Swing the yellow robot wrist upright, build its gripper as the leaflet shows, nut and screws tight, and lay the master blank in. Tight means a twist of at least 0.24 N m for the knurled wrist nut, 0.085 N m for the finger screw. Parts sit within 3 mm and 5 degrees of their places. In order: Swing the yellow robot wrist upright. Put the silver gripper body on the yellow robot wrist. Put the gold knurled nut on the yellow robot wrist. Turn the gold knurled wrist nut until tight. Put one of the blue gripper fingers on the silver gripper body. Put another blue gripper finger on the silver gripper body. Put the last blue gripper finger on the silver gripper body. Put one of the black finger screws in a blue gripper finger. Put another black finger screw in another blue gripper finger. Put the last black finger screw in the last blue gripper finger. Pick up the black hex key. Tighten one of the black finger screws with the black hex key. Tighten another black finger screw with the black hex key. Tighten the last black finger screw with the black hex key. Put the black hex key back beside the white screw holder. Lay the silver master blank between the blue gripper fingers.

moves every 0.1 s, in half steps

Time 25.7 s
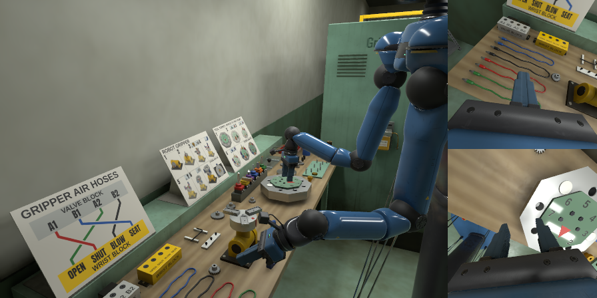C517 R576650606493600503481495598050e643612561 L505639431420557517521500598000e627614446

R567518602498526499500
R567518602498526499500
R566518603499526497500
R567518602499526497500
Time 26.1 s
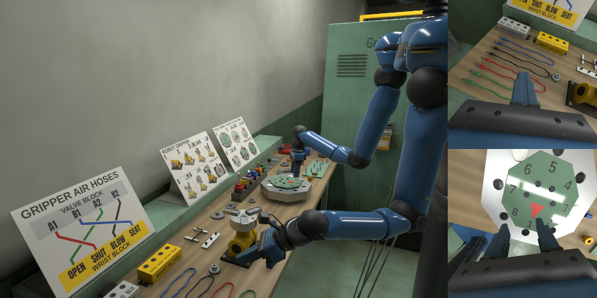C517 R590654628495600502501498600050e644611567 L505639431420557517521500598000e627614446

R567518602499526497500
R569518603499528497500
R569518603499528497500
R567520602499528497500
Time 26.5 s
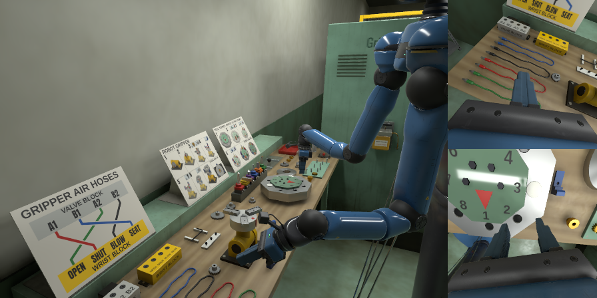C517 R605658650496600502522499598050e644608579 L505639431420557517521500598000e627614446

R569522603499528497500
R570524601499530497500
R567528597500530496500
R557534581500524496500
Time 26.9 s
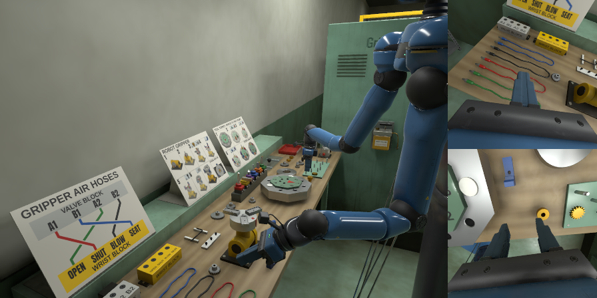C517 R620664672499600500543500591050e645601595 L505639431420557517521500598000e627614446

R544540563499518497500
R525528535501512498500
R507510513
hold
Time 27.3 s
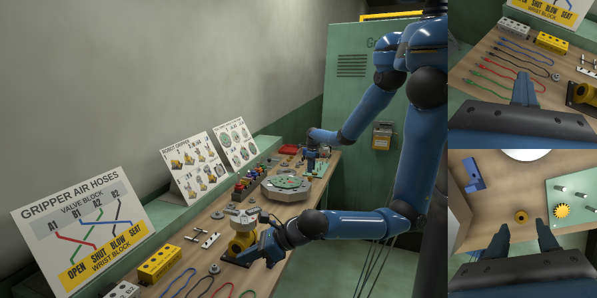C517 R627670680500600500551500586050e645595604 L505638431420557517521500598000e627614446

hold
hold
hold
hold
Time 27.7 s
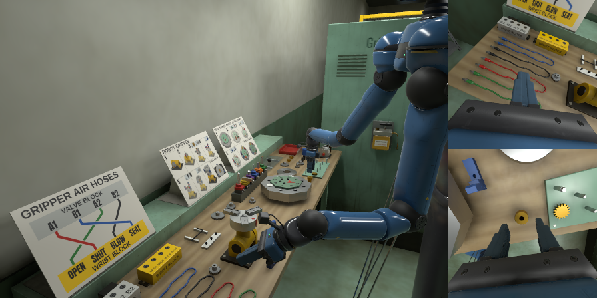C517 R626670680500600500551500586050e645595604 L505639431420557517521500598000e627614446

hold
hold
R500498500
hold
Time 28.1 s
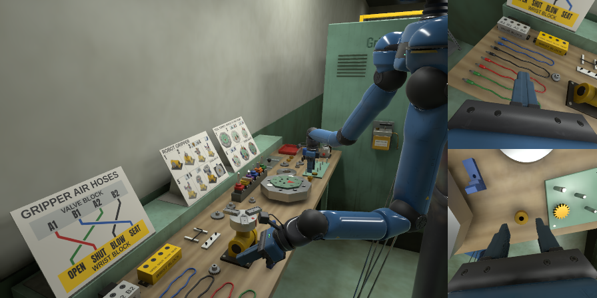C517 R626670680500600500551499586050e645595604 L505639431420557517521500598000e627614446

hold
R500526500
R498548499497500501500
R497544496
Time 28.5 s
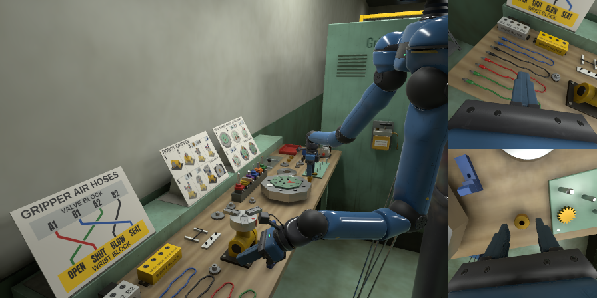C517 R626676680500600499551501586050e645593606 L505639431420557517521500598000e627614446

R498528499
R500524500
R500522500
R500512500
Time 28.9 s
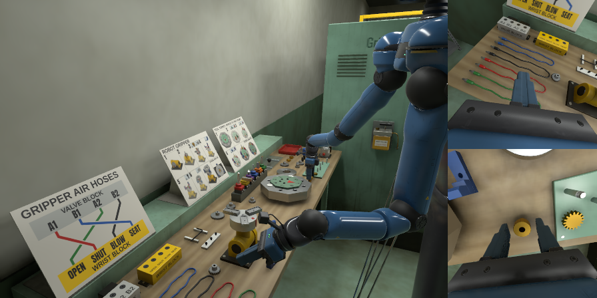C517 R626682680500600499551501586050e644590610 L505639431420557517521500598000e627614446

hold
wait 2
R501500498500500500460
R501500498500500500460
R500500500500500500460
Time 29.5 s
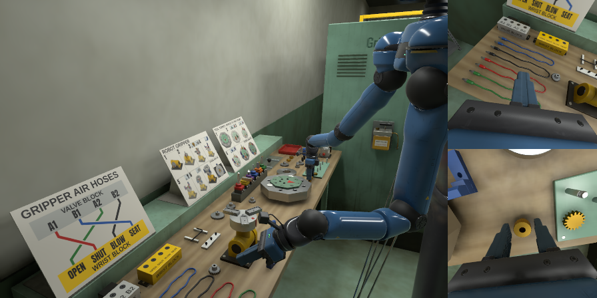C517 R626682680500600499551501586037e644590610 L505639431420557517521500598000e627614446

R500500500500500500460
R500498500500500500468
hold
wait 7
R501498498
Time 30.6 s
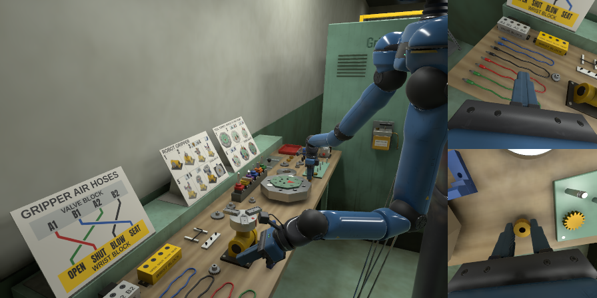C517 R626682680500600499551501586031e644590610 L505639431420557517521500598000e627614446

hold
hold
hold
R500486500
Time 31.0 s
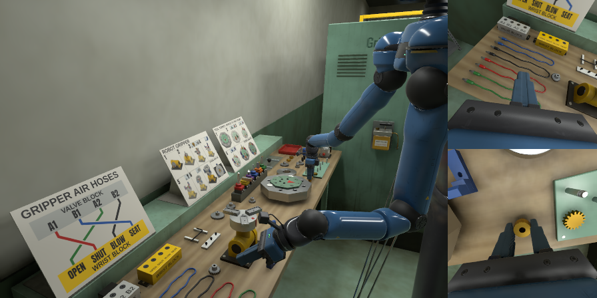C517 R626681680500600499551501586031e644591609 L505639431420557517521500598000e627614446

R500470500
R500450500
R496436494500494500500
R475434469503466504500
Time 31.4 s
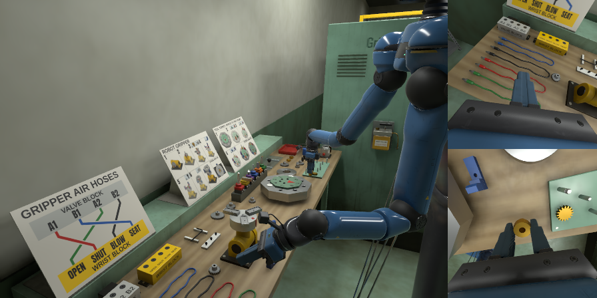C517 R625670679499600500546500589031e645595604 L505639431420557517521500598000e627614446

R452440440504438505500
R439446422504422505500
R431450415506414505500
R426456413507412504500
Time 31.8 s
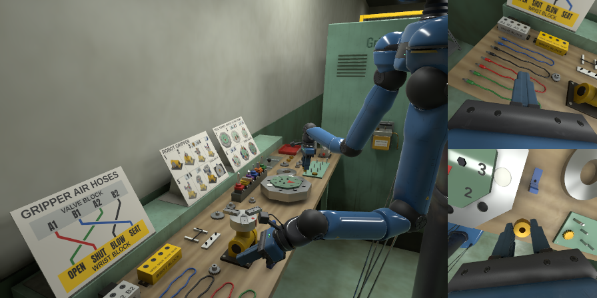C517 R611658662495600504489496599031e644605588 L505639431420557517521500598000e627614446

R424462412507414504500
R424466412508416502500
R424468412508416502500
R422470411509416500500
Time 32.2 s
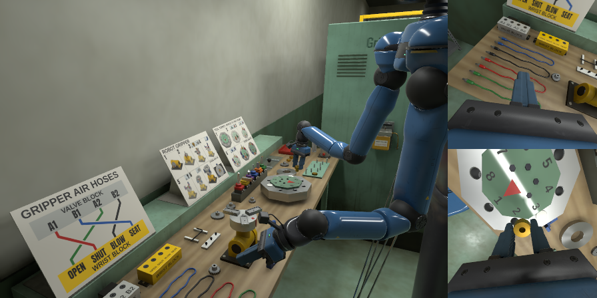C517 R595650643490599506432489573031e643609575 L505639431420557517521500598000e627614446

R422470411509418500500
R421472408509420500500
R421476408510422498500
R423476409510422498500
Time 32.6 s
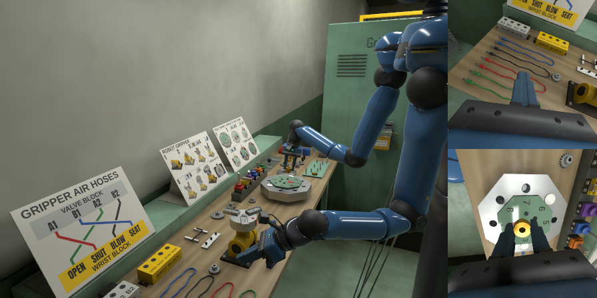C517 R578645623488599507403487521031e641610567 L505639431420557517521500598000e627614446

R424476407510422498500
R424478407511422497500
R425480405512422495500
R425480405510422494500
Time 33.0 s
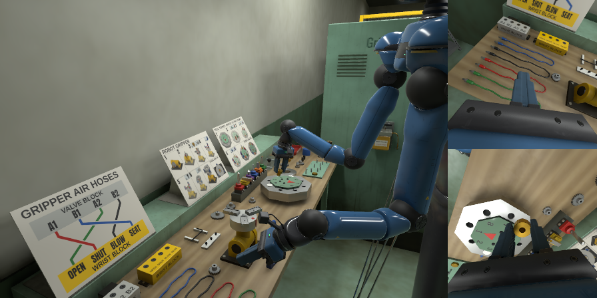C517 R562640602487599508408491463031e637610563 L505639431420557517521500598000e627614446

R426482404507422495500
R428484403507424495500
R430484404508424493500
R432484400508422493500
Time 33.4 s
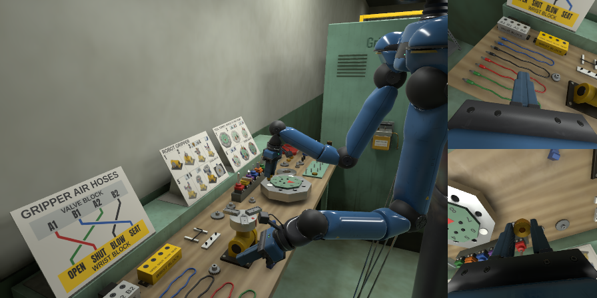C517 R546636581488599507444499417031e627608559 L505639431420557517521500598000e627614446

R433484398508422493500
R436486398506422492500
R437486398506422492500
R441486396504422493500
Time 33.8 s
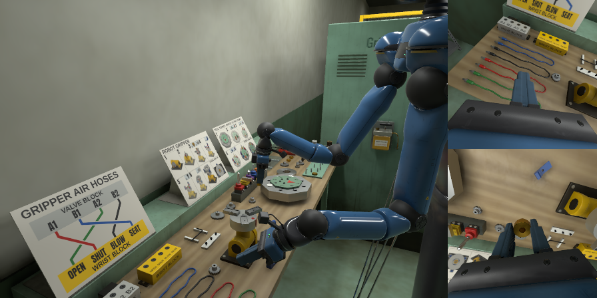C517 R532634559490599506500506400031e615603553 L505639431420557517521500598000e627614446

R444488395504422493500
R446488394504420493500
R450488391502418492500
R455492390500416491500
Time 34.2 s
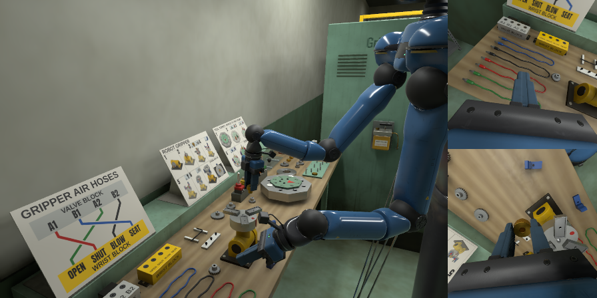C517 R521632535494600503558506419031e603594544 L505639431420557517521500598000e627614446

R456496388500416491500
R462502386499416493500
R469508390496416494500
R480520420497438496500
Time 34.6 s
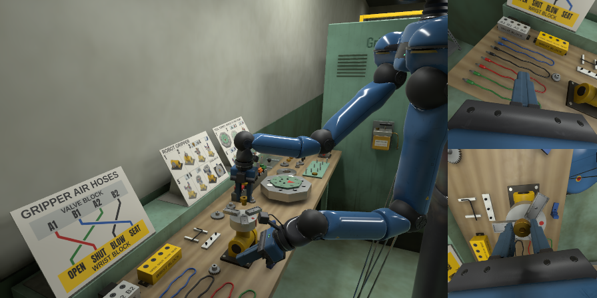C517 R513633511500600500595500469031e591582533 L505639431420557517521500598000e627614446

R490528459498468499500
R498522486
R500508500498498499500
hold
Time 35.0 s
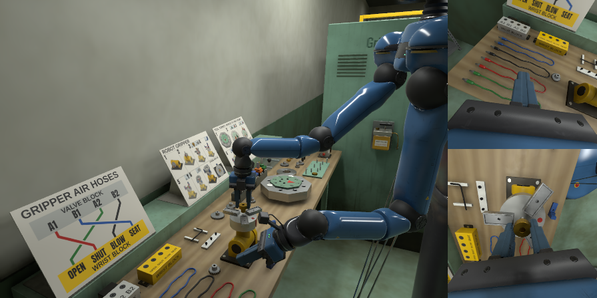C517 R513637508500600499597499477031e589578530 L505639431420557517521500598000e627614446

R499498502
hold
hold
R501500498
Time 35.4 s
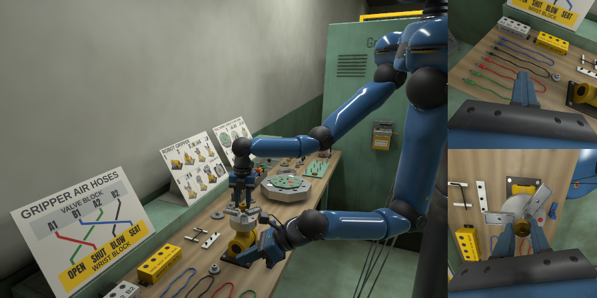C517 R512637507500600500597499477031e589578530 L505639431420557517521500598000e627614446

R501502498501500503500
R501506498
R501510498
R501508498
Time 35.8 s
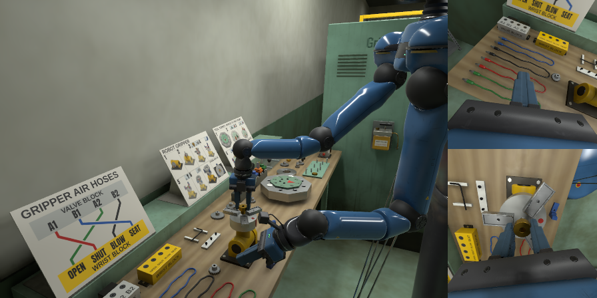C517 R512639507499600500597501477031e589578530 L505639431420557517521500598000e627614446

R500508500
R500506500
hold
hold
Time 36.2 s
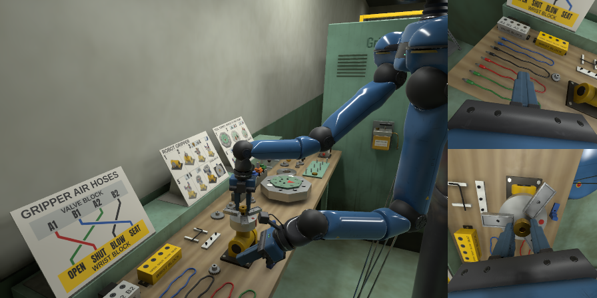C517 R512640507499600500597501477031e589578530 L505639431420557517521500598000e627614446

R501500498500550500500
R501500498500598500500
R501500498498614499500
R501500498497616501500
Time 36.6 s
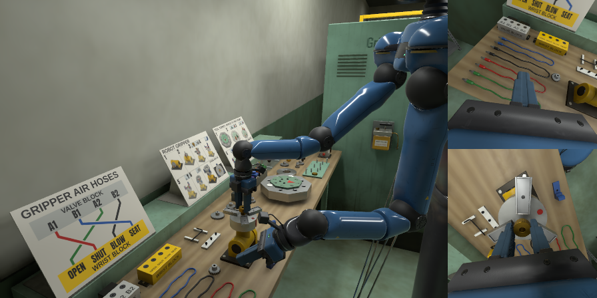C517 R512640507499600500560500420031e589578530 L505639431420557517521500598000e627614446

R501500498497616501500
R501500498498616499500
R501500498498616499500
R501500498498616499500
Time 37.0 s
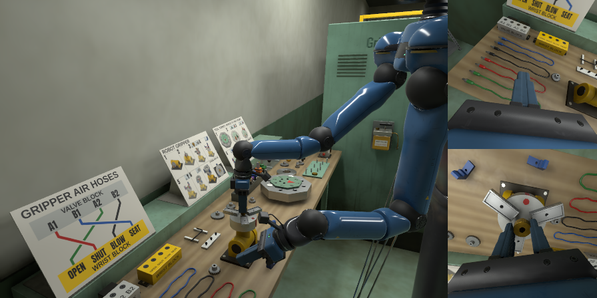C517 R512640507499600500477500403031e589578530 L505639431420557517521500598000e627614446

R501500498498616499500
R501500498497616501500
R501500498497616501500
R501500498497616501500
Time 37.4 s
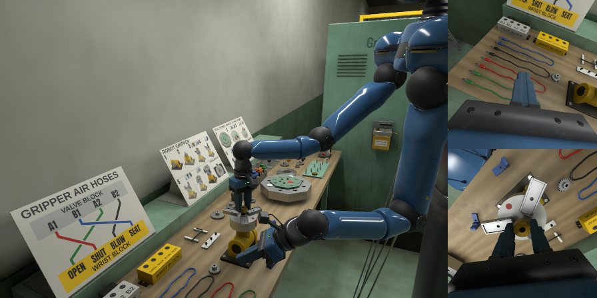C517 R512640508500600500410500456031e589578530 L505639431420557517521500598000e627614446

R501500498499616502500
R499500497500616500500
R499500497497616501500
R499500497499616502500
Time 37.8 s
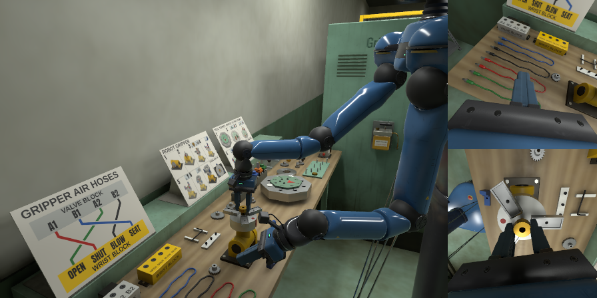C517 R513640508499600500409499541031e589578530 L505638431420557517521500598000e627614446

R499500497499616502500
R499500497499608502500
R499500497500568500500
R499500497500524500500
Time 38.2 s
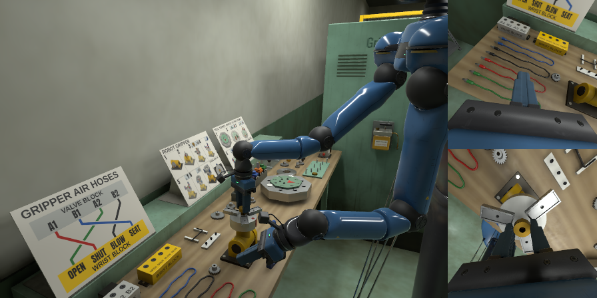C517 R513640507500600501451499587031e589578530 L505638431420557517521500598000e627614446

hold
hold
R500500500500500500500
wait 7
R500498500500500500515
R500500500500500500510
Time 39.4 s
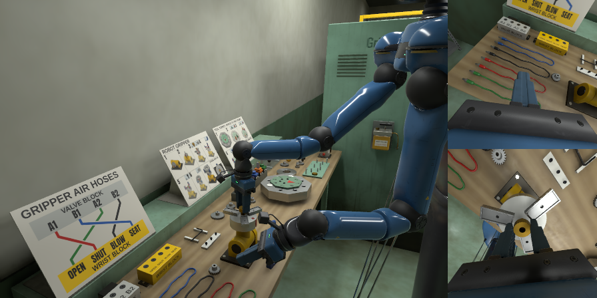C517 R513640507500600500451500587031e589578530 L505639431420557517521500598000e627614446

hold
hold
hold
hold
hold
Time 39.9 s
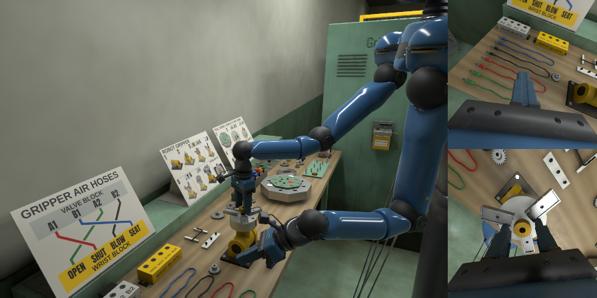C517 R513640507500600501451499587046e589578530 L505639431420557517521500598000e627614446

hold
hold
hold
hold
R500500500500470500500
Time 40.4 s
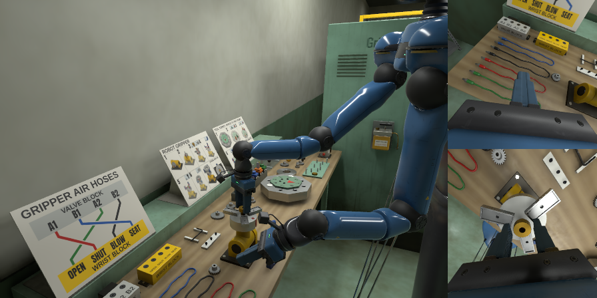C517 R513640507500600501451499587041e589578530 L505639431420557517521500598000e627614446

R501500498500428500500
R501498498500400500500
R500498500500388500500
R500500500500384500500
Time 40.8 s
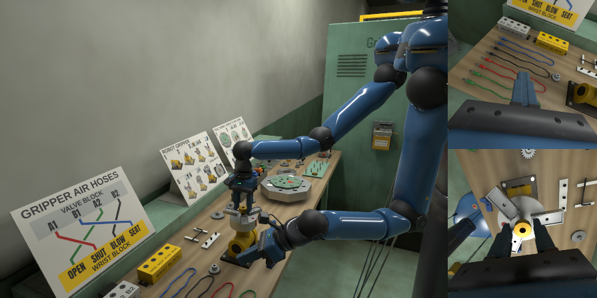C517 R512640507500600500407499537041e589578530 L505639431420557517521500598000e627614446

R500500500500384500500
R500500500500384500500
R500498500500384500500
R502498501500384500500
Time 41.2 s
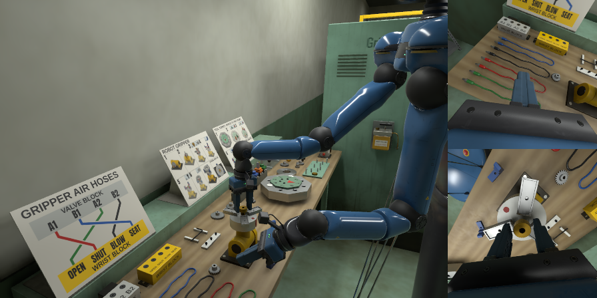C517 R512640507499600500412499452041e589578530 L505639431420557517521500598000e627614446

R502500501502382501500
R500500500502382501500
R501498498500384500500
R500498500500384500500
